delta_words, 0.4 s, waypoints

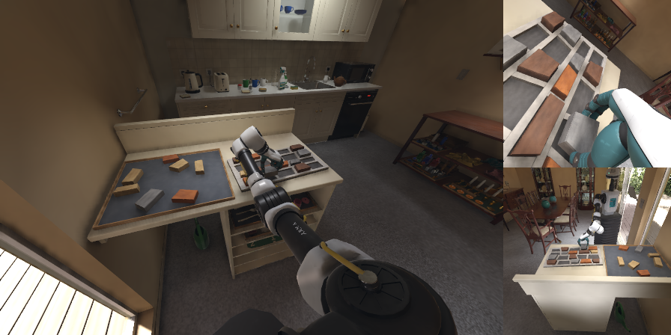R 103 512 654, 0 100 0, 95 0 30, 54, tips 15 11 124, 23 79 125, 6 82 126, -10 43 56, -22 42 51. Base. Head -38 36. Camera 1463, 1 61 79, 100 -2 0

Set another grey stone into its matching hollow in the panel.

R right 1 down 23 away 1 tipaway 0 close 15t501529494i499487498m500483496r499500501l500500500 B500500500 E501500
